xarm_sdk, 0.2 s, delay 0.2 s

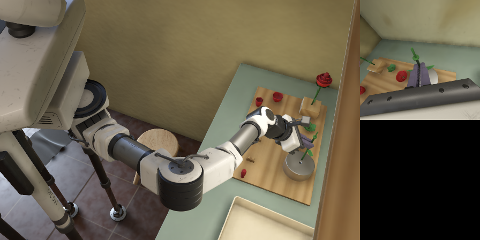R 904 72 170, 81 9 -58, 10 -99 -1, 5. Base. Camera 527 -522 998, -4 62 -78, 100 7 0
arm.set_servo_cartesian([903.7, 71.8, 170.1, -179.2, -54.5, 5.2])
arm.set_gripper_position(35)
base.move(0.0, 0.0, 0.0)

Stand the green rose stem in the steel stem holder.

arm.set_servo_cartesian([903.8, 70.9, 165.5, -179.2, -54.5, 5.1])
arm.set_gripper_position(1)
